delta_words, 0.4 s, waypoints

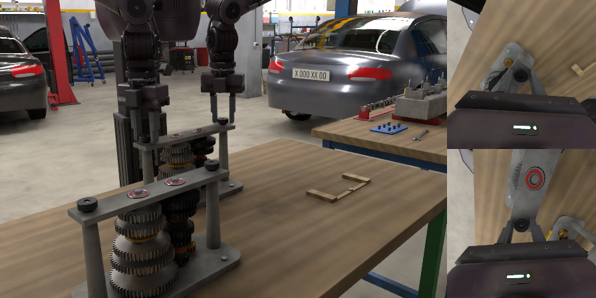R -183 245 930, 0 100 1, 90 0 -44, 36. L -3 243 1103, 0 100 0, 98 0 -20, 36. Base. Camera 439, 0 29 96, 100 1 0

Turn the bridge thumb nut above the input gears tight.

R right 0 tipaway 0 close 36 L right 0 tipaway 0 close 36 B500500500
